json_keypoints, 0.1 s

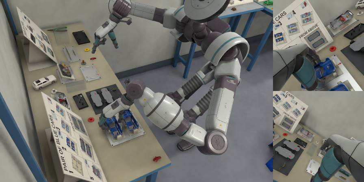R 668 -188 240, 0 0 -100, 100 0 0, 85, tips 21 -14 152, 21 129 153, 9 54 93. L 776 191 45, -1 0 -100, -100 -1 1, 60, tips 21 -18 153, 34 -98 155, 10 -98 154. Base. Camera 1028 878 998, -35 -62 -70, -90 44 5
{"right": {"points": [667.4, -188.4, 360.2, 614.9, -188.4, 240.1, 720.1, -188.4, 240.2], "thumb": [21.4, -13.8, 151.8], "index": [21.3, 129.2, 152.6], "middle": [8.5, 54.3, 93.5]}, "left": {"points": [776.6, 190.5, 164.8, 735.8, 190.5, 45.0, 816.0, 191.1, 44.6], "thumb": [21.4, -17.6, 153.4], "index": [34.0, -98.1, 154.6], "middle": [9.6, -98.3, 154.4]}, "base": [0.0, 0.0, 0.000]}

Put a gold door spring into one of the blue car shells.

{"right": {"points": [667.4, -188.4, 360.2, 614.9, -188.3, 240.1, 720.2, -188.4, 240.2], "thumb": [21.2, -13.5, 151.9], "index": [21.2, 129.3, 152.5], "middle": [8.7, 54.4, 93.6]}, "left": {"points": [776.6, 190.5, 166.8, 735.5, 190.5, 47.0, 816.3, 191.1, 46.6], "thumb": [21.5, -17.2, 153.4], "index": [33.9, -98.7, 154.6], "middle": [9.5, -98.9, 154.3]}, "base": [0.0, -0.2, 0.000]}
